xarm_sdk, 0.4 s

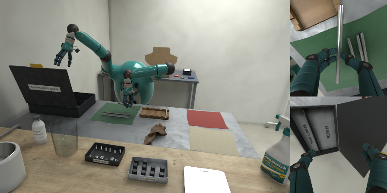R 590 -344 360, 25 -25 -93, 97 1 26, 120, tips 0 -69 145, 12 68 147, -12 68 146. L 494 76 62, 1 0 -100, 92 -40 1, 8, tips 0 13 145, 12 -12 146, -12 -12 146. Base. Camera 1723 395 621, -92 -15 -36, -17 99 3
right.set_servo_cartesian([590.4, -343.6, 359.9, 164.6, 14.3, 86.6])
right.set_gripper_position(810)
right.move_thumb(0.0, -69.1, 145.3)
right.move_index(11.5, 68.1, 146.8)
right.move_middle(-11.5, 68.2, 146.3)
left.set_servo_cartesian([493.6, 76.3, 62.1, 179.6, -0.3, 66.6])
left.set_gripper_position(55)
left.move_thumb(0.0, 13.2, 145.5)
left.move_index(11.5, -12.1, 146.5)
left.move_middle(-11.5, -11.9, 146.3)
base.move(0.0, 0.0, 0.0)

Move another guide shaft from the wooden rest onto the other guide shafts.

right.set_servo_cartesian([590.2, -343.7, 359.9, 164.6, 14.2, 86.6])
right.move_thumb(0.0, -69.5, 145.8)
right.move_index(11.5, 68.0, 146.9)
right.move_middle(-11.5, 68.0, 146.3)
left.set_servo_cartesian([499.0, 31.8, 50.8, 179.4, 0.1, 80.4])
left.set_gripper_position(0)
left.move_thumb(0.0, 9.0, 143.8)
left.move_index(11.5, -8.8, 145.0)
left.move_middle(-11.5, -8.8, 145.0)
base.move(0.0, -0.1, 0.0)
